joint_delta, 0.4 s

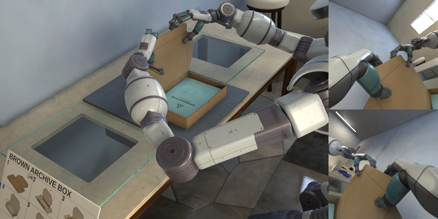R joints 78 39 -32 92 110 -40 -49, 861 -100 309, 40 67 -62, 28 55 79, 77, tips 23 9 153, 30 108 155, 5 106 154. L joints 88 47 -51 92 129 -29 -59, 860 98 309, 41 -68 -62, -29 55 -79, 77, tips 21 -10 153, 30 -108 154, 6 -106 154. Torso joints 402. Base. Camera -171 1246 1102, 53 -62 -59, -78 -63 -4

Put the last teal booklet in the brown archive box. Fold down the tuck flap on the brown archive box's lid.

R466427589418630316202498t497501500i500498500m500500500 L425426624418595289219499t500500500i501503501m500500500 B500500500
